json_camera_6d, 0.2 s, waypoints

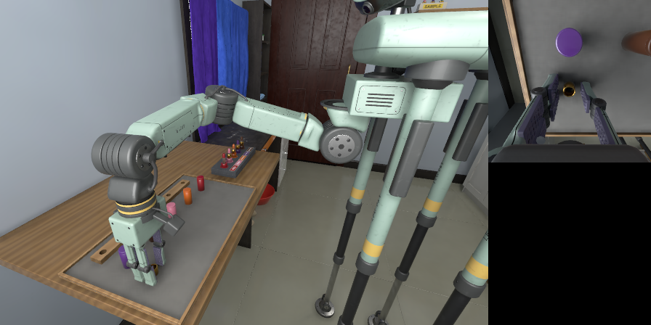R -187 210 462, 0 90 43, 33 -41 85, 33. Base. Camera 419, 1 -90 -43
{"arm": {"position": [-0.187, 0.210, 0.462], "rotation": [-0.945, -0.144, 0.293, 0.326, -0.406, 0.854], "gripper": 0.033}, "base": [0.000, 0.000, 0.000]}

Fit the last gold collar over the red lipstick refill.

{"arm": {"position": [-0.187, 0.210, 0.462], "rotation": [-0.945, -0.144, 0.293, 0.326, -0.406, 0.854], "gripper": 0.010}, "base": [0.000, 0.000, 0.000]}
